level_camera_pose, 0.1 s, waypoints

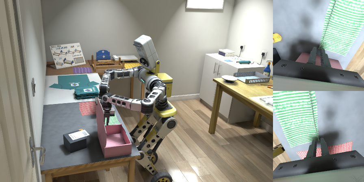R -239 909 1773, -8 100 -1, -93 -8 -36, 15. L -183 899 1559, -6 100 -2, 95 7 30, 15. Base. Camera 955, 2 38 93, 100 -4 0
R440727693492600499407492464015 L454725640494600498595507530015 B500500500

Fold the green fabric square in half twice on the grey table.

R445723695487599500420490441019 L453724644495600497590506542018
